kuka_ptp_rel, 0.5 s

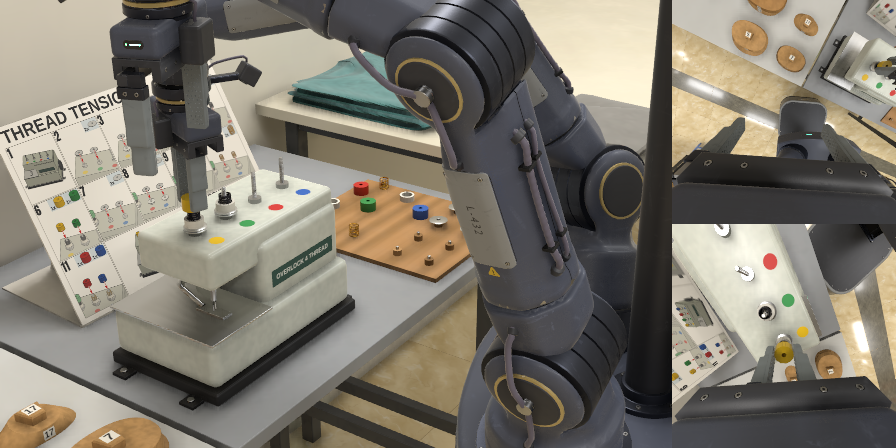R joints -43 45 -33 64 3 82 148, 534 -42 242, 0 0 -100, -75 66 0, 26. L joints -16 14 4 62 -21 110 14, 424 223 430, 0 0 -100, 0 -100 0, 110. Torso joints 400. Base. Camera -12 1118 808, 27 -86 -43, -96 -28 -3

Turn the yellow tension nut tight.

R: PTP_REL {A1 -0.95, A2 0.14, A3 -1.78, A4 0.26, A5 1.26, A6 -0.18, A7 7.89}
R: GRIP(40.8)
